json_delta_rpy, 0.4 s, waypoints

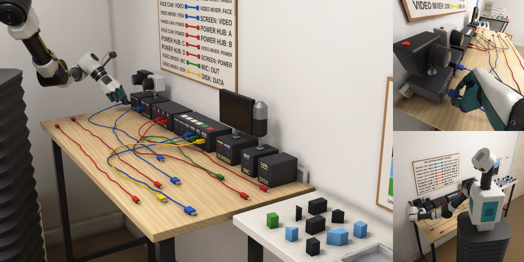R 483 -440 47, 24 -41 -88, -86 -51 0, 8, tips 16 29 125, 16 60 125, 7 44 65, -10 42 58, -21 41 53. Base. Camera -1648 -785 600, 95 2 -31, 1 -100 -3

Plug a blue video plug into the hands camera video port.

{"arm": {"position": {"x": 1.6, "y": -4.6, "z": 0.4}, "rotation": {"roll": 0.4, "pitch": 0.0, "yaw": 0.3}, "grip": 0.00, "thumb": {"thumb_x": 0.1, "thumb_y": 6.3, "thumb_z": -1.4}, "index": {"index_x": 0.9, "index_y": -6.1, "index_z": -1.8}, "middle": {"middle_x": 0.0, "middle_y": 0.0, "middle_z": 0.2}, "ring": {"ring_x": -0.1, "ring_y": 0.0, "ring_z": -0.2}, "little": {"little_x": 0.4, "little_y": 0.0, "little_z": 0.2}}, "base": {"forward": -0.1, "left": 0.1, "turn_left": 0.0}}
